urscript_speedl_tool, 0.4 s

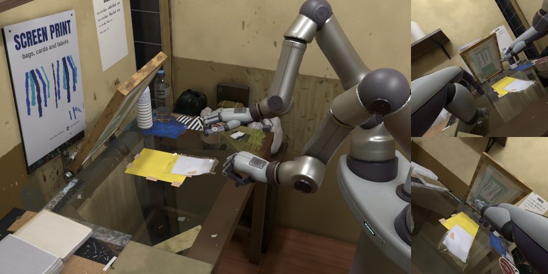R 42 778 1200, -42 90 7, -89 -43 13, 0, tips 71 106 87, 27 98 126, 6 103 133, -16 96 127. L 75 754 964, -45 82 36, 74 56 -37, 12, tips 16 -27 137, 25 -75 138, 6 -37 99, -11 -31 88. Camera 895, 0 54 84, 100 0 0

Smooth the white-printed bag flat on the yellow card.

speedl(in_tool([0.019, 0.031, 0.125, -0.12, -0.03, 0.01]), a=5) # right
rq_move(255) # right
set_thumb([0.000, 0.000, 0.000]) # right
set_index([0.000, 0.000, 0.000]) # right
set_middle([0.000, 0.000, 0.000]) # right
set_ring([0.000, 0.000, 0.000]) # right
speedl(in_tool([0.000, 0.000, 0.000, 0.00, 0.00, 0.00]), a=5) # left
rq_move(225) # left
set_thumb([0.000, 0.000, 0.000]) # left
set_index([0.000, 0.000, 0.000]) # left
set_middle([0.000, 0.000, 0.000]) # left
set_ring([0.000, 0.000, 0.000]) # left
